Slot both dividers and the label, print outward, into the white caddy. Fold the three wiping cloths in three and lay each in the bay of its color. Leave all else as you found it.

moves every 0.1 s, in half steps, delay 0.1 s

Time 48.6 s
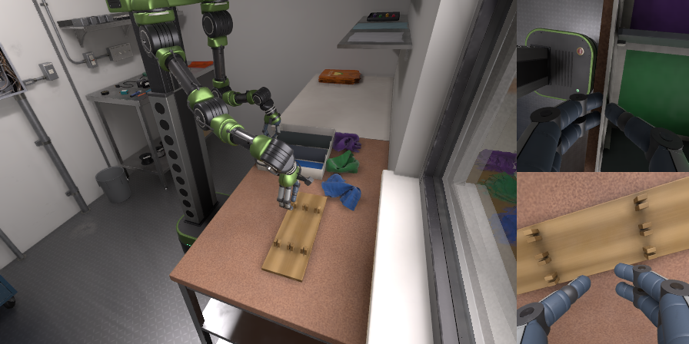C535 R518657427503600497445499416026t500478646i512521646m488521646e451593480 L506675584486599505592514465001t500510645i512492646m488492647e437631648

Lt500508500i500491500m500491500
Lt500505500m500492500
Li500495500
Lt500501501m500498500
hold
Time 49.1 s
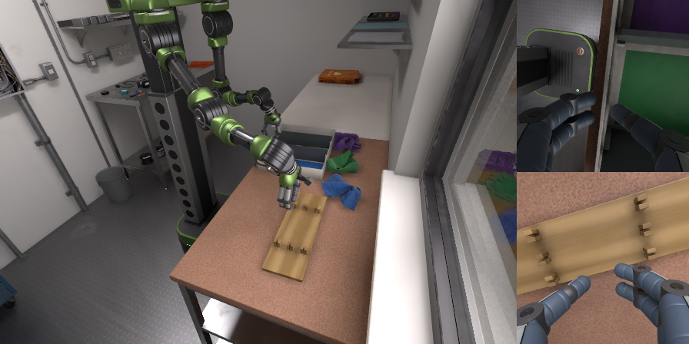C535 R518657427503600497445499416026t500478646i512521646m488521646e451593480 L506675584486599505592514465016t500517645i512484646m488484646e437631648

L498500502
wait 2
R507496512500506500500 L498488502
R515492521500512500500 L498474502498500496500t500504500i500496500m500496500
R533490540500524500500 L500454504494494494500
R550486555500536502500 L501444508490486495500i500496500
R567482576500548502500 L503438510484472499500
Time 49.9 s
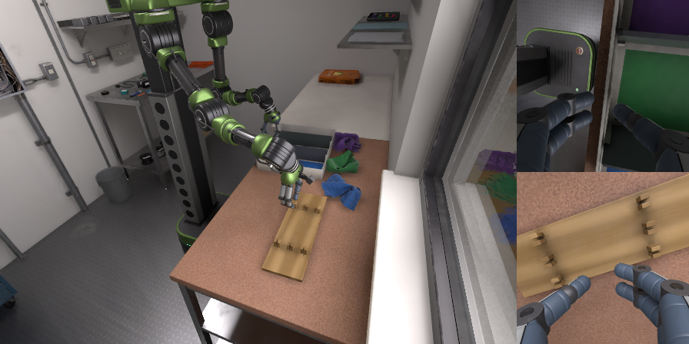C535 R520657430503600497440499420026t500478646i512521646m488521646e451595482 L506671584488599504593513465023t500521646i512481646m488481646e437630649

R580478587500558502500 L505442514478460505500
R586478595502562500500 L507452516473448510500
R588476595502564500500 L507460516469442512500
R588476595502564500500 L507466516467438512500
R588476597502564500500 L505468516467436510500
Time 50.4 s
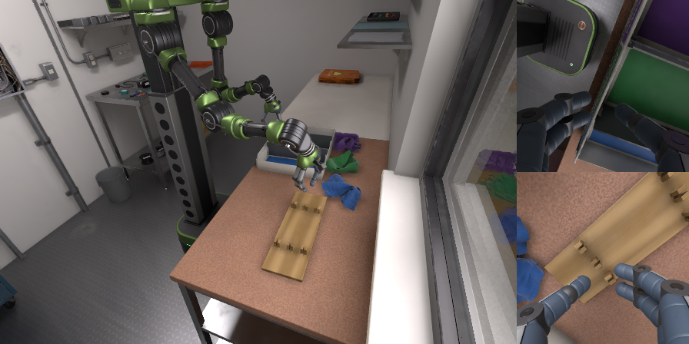C535 R537653447499600497413498451026t500478646i512521646m488521646e455602495 L507660586487598484599512492025t500522646i512479646m488479647e434630649

R588476597502564500500 L505470518466436506500
R586476595502564500500 L503470518466436502500
R578478585502558500500 L505470516464436498500
R569482574502550500500 L503470514464436496500
R550486555500536500500 L501472512463436492500
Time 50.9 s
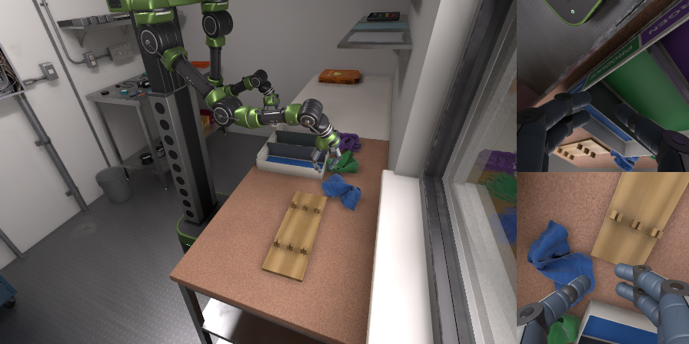C535 R556648467498600499400498496026t500478646i512521646m488521646e463601506 L509653588498589454592520535026t500522646i512479646m488479647e426628653

R532490538500526500500 L501474512465438488500
R515494519 L501474512465438484500
L501474510465440480500
R500498502 L501472510467438480500
L501472508469438482500
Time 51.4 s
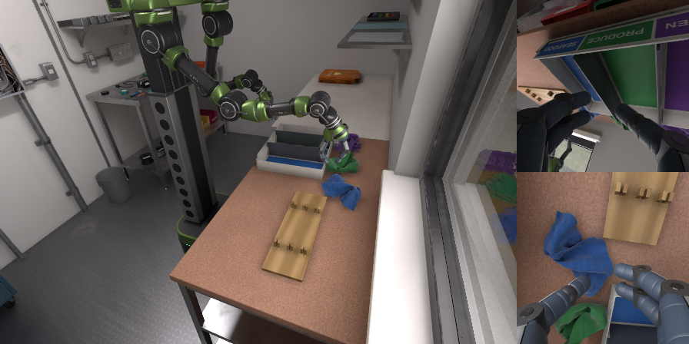C535 R564646475497600500401497514026t500478646i512521646m488521646e468598511 L511647591530573439569527567026t500522646i512479646m488479647e415623664

L501474508475440486500
R498498500 L502476506481446489500
L500482506490456495500
L500486502494470496500
L498492502498484500500
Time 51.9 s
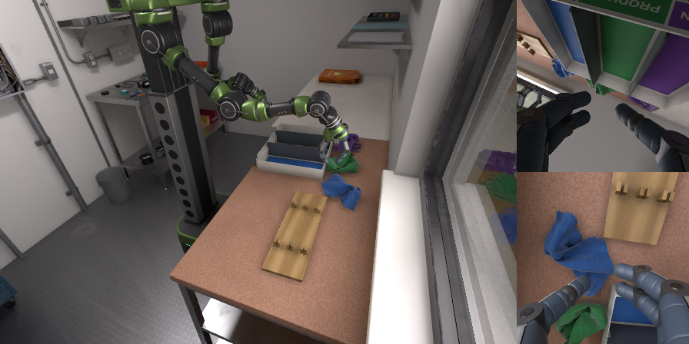C535 R564646475497600500401497514026t500478646i512521646m488521646e468598511 L512642592562558447540534585026t500522646i512479646m488479647e420621675

L498496500498492500500
hold
hold
hold
hold
hold
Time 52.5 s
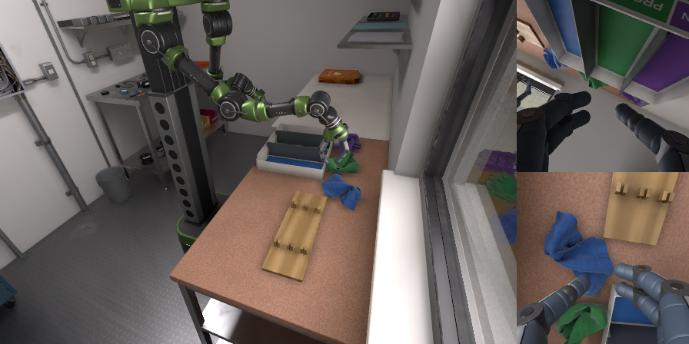C535 R564646475497600500401497514026t500478646i512521646m488521646e468598511 L512641593566557451533536587026t500522646i512479646m488479647e423622675

R498498498
R498500496 L498500498
hold
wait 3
R496504500e500506500 L498504500e500506498
R496518500e500520500 L498518500e500520498
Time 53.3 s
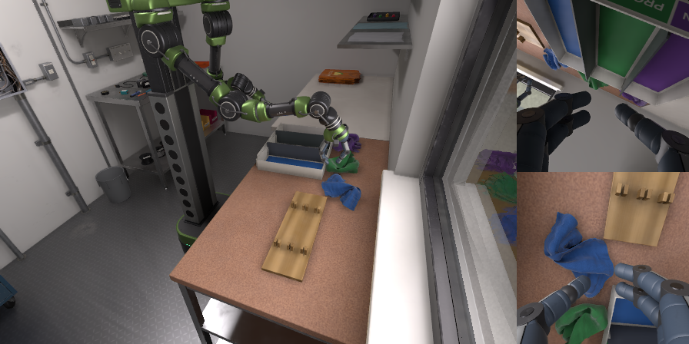C535 R564647474497600500401497514026t500478646i512521646m488521646e468598510 L512641592566557451533536587026t500522646i512479646m488479647e423622675

R498538500e500536500 L498538500e500536498
R498554500e502546500 L498554500e498548500
R498560500e502550500 L498562500e498552500
R498558500e500552500 L498560500e498552500
R498552502e502550500 L496554502e498552500
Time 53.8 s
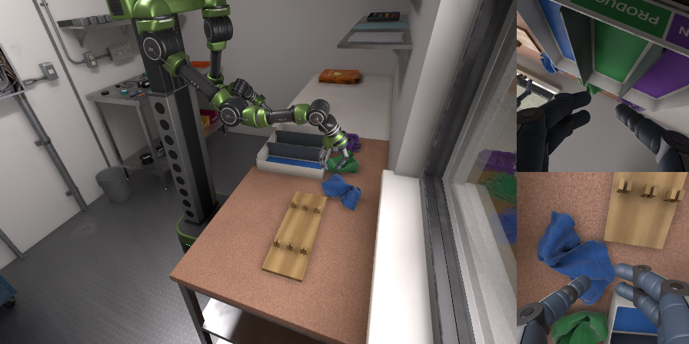C535 R564655474497600500401497514026t500478646i512521646m488521646e468605510 L512649592566557451533536587026t500522646i512479646m488479647e423629675

R498544502e502550500 L496544502e500554498
R498530502e502544500 L498532502e502550494
R498514500 L498516500
hold
hold
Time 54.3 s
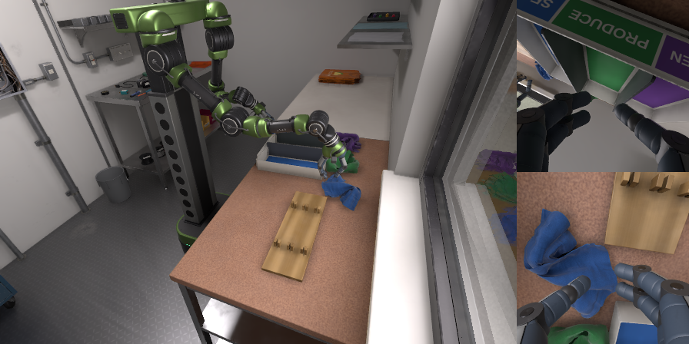C535 R564664474497600500401497514026t500478646i512521646m488521646e468616510 L512659592566557451533536587026t500522646i512479646m488479647e423639675

hold
hold
R500516504
R505534508
R509562513
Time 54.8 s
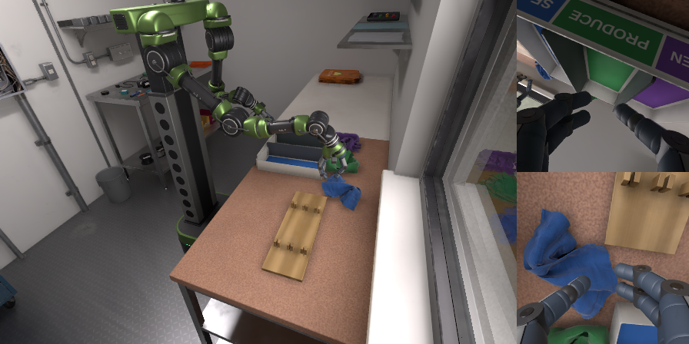C535 R564665474497600500401497514026t500478646i512521646m488521646e468616510 L512659592566557451533536587026t500522646i512479646m488479647e423639675

R513580515
R513590517500502498500
R511588515
R505574510 L498498500
R500558504
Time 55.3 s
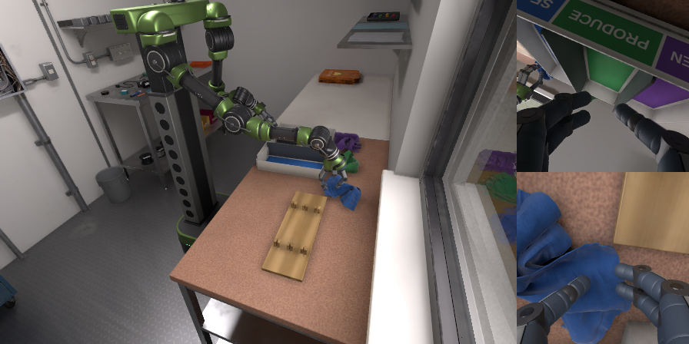C535 R567683477497600500401497515026t500478646i512521646m488521646e471614511 L512659592566557451533536587026t500522646i512479646m488479647e423639675

R498536502
R498522502t500505500i500496500m500496500
R498508500i500495500m500495500
Rt500504500
Ri500495500m500495500
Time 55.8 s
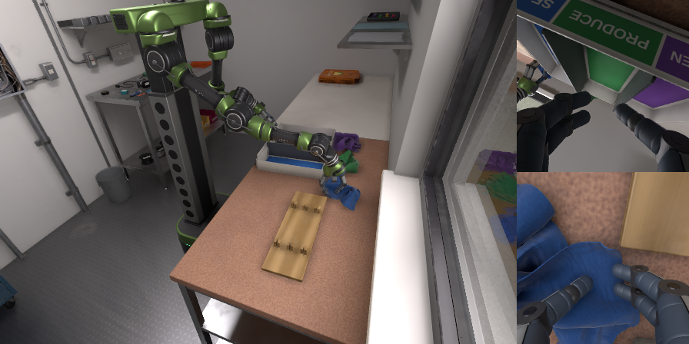C535 R568689478499600500401499515020t500481646i512518647m488518647e473610511 L512658592566557451533536587026t500522646i512479646m488479647e424639675

Rt500500499i500495500m500495500
R492508503i500495500m500495500
Ri500495500m500495500
Rt500499501i500495500m500495500
Rt500499501i500495500m500495500
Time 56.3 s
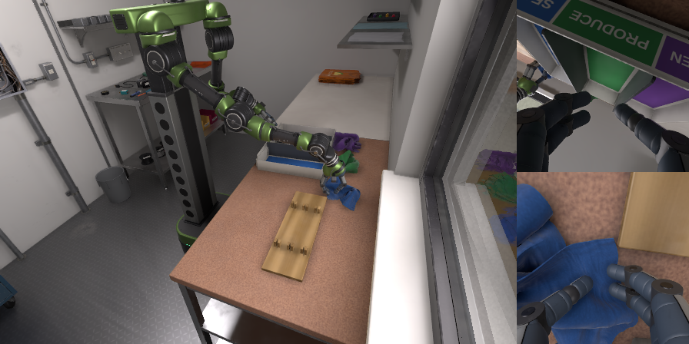C535 R567689478498600500401498515015t500481645i512512647m488513647e473610511 L512658592566557451533536587026t500522646i512479646m488479647e424639675

Ri500494500m500495500
Rt500499500i500499500m500494500
hold
Rm500494499
Rt500506498i500494497m500494497
Rt500519492i500484493m500485493
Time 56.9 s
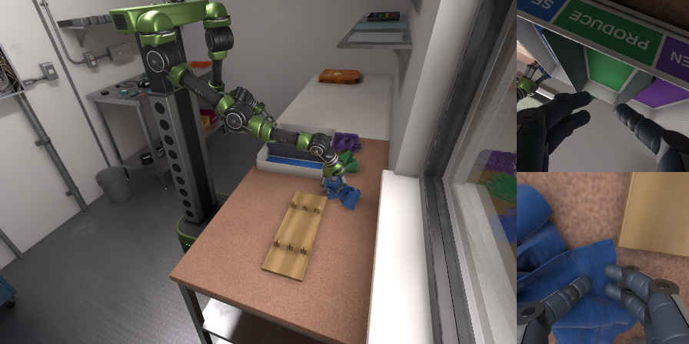C535 R567689478498600500401498515012t500480645i512510647m488508647e473610511 L512658592566557451533536587026t500522646i512479646m488479647e424639675

Rt500529485i500477488m500479488
Rt500526486i500480489m500481489
R496496500i500483491 L496498500498496498500
R496488500 L498500500496488494500
R492470503m500481490 L498500500491476491500
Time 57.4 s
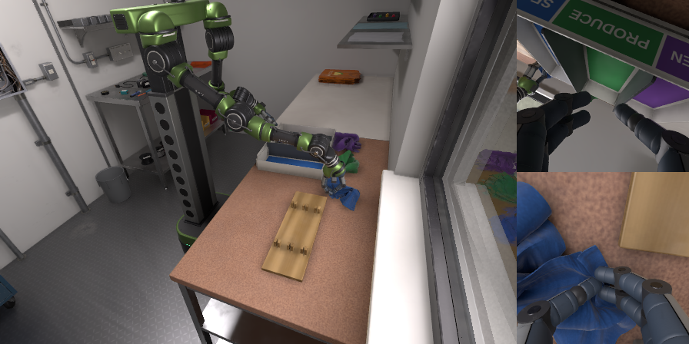C535 R567690478498600500401498515000t500491641i512500643m488501643e473610511 L512658592566557451533536587026t500522646i512479646m488479647e424639675

R488448503500498500500 L498502500485464487500
R478420507500496500500 L496502498477454485500
R470398508500494500500m500481489 L496502498469446486500
R461380513500492498500i500483490 L496500498461444488500
R455370513500490498500 L496500498457444491500
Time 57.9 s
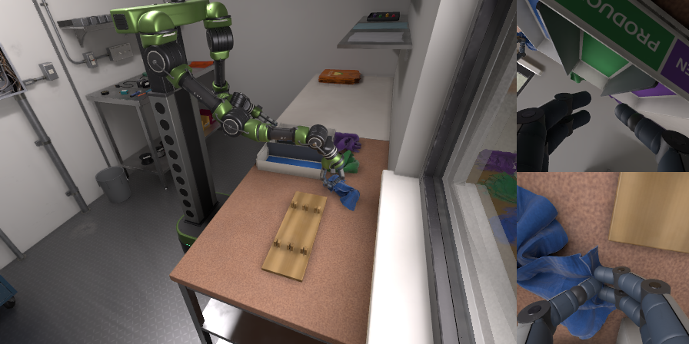C535 R564678479498600500401498513000t500490641i512500643m488500644e467618513 L512659592582545465513545588026t500522646i512479646m488479647e432641675

R453366513502490500500 L498500498452448495500
R453366513502490500500 L498500500448452499500
R453364513500490500500 L500500500446456507500
R451366515500490500500 L500498502445460514500
R445372518498490498500 L500498502443462522500
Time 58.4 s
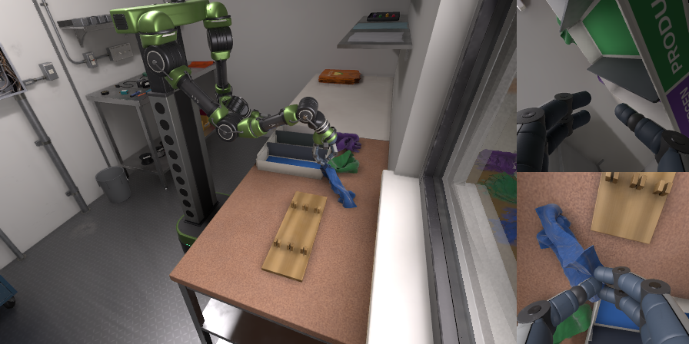C535 R555650481500600500400500506000t500490641i512500643m488500644e462623513 L512659592593534485484573566026t500522646i512479646m488479647e436644669

R435382520498490494500 L500496502444466526500
R417398525495488490500 L500496500444468532500
R400412528493488484500 L500494500446472536500
R386424533489488481500 L500494502446474540500
R378432538489490479500 L502494504448474539500
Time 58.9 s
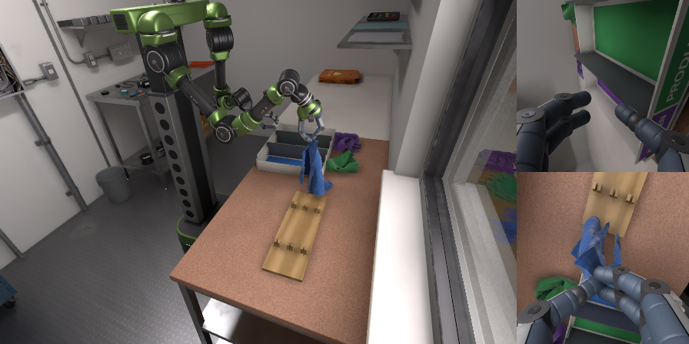C535 R540625486507600497400507498000t500491641i512500643m488500644e458626514 L513658593587548492455586524026t500522646i512479646m488479647e433645664

R374436540488490477500 L502496504449474541500
R376438538488492477500 L502496502449474541500
R384444535491492479500 L502496502449474543500
R398450531493494482500 L502496502451472541500
R423462523495494486500 L502498504453470543500
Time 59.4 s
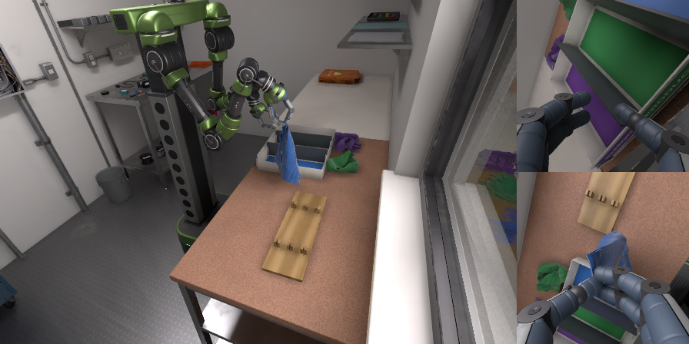C535 R515611494525596489403524490000t500491641i512500643m488500644e445636517 L513658593571569485430569481026t500522646i512479646m488479647e428646656

R447474515495496490500 L504498504455466543500
R473486510 L502498504457464543500
L502498502459460543500
L502496502465458542500
L502498502471454542500
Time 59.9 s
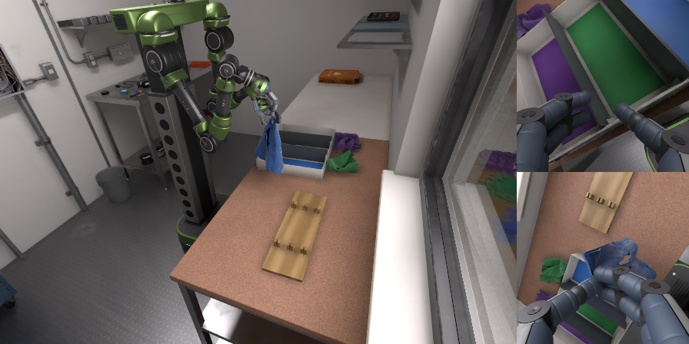C535 R504606497532594487406530486000t500491641i512500643m488500644e440638518 L513658593552582475423532444026t500522646i512479646m488479647e428647648

L502498502479452543500
L502498502487450545500
L502496500495448546500
L502496500503448546500
L502498498507450540500
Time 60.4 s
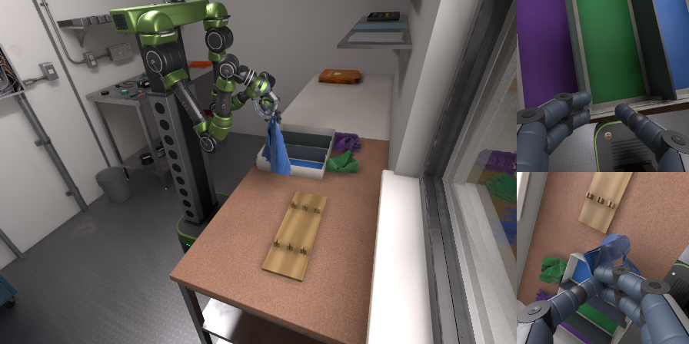C535 R504606497532594487406530486000t500491641i512500643m488500644e440638518 L514658594531592478445499417026t500522646i512479646m488479647e434648644

L502498500508456532500
L500498500505464520500
R496498500 L498498502505474512500
L498498502502486506500
hold
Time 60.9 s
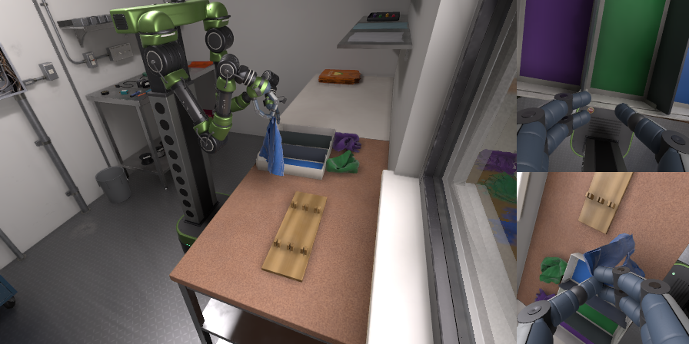C535 R504606497532594487406530486000t500491641i512500643m488500644e440638518 L514658594516598488472493404026t500522646i512479646m488479647e440649642

hold
L498500500
L498500500
hold
hold
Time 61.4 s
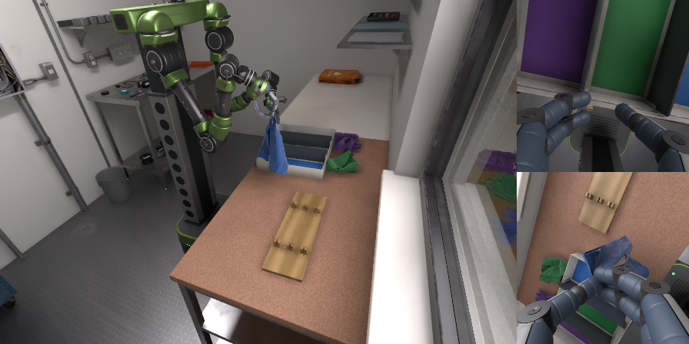C535 R504606497532594487406530486000t500491641i512500643m488500644e440638517 L514658594514598490476493403026t500522646i512479646m488479647e441649642

hold
hold
hold
hold
hold
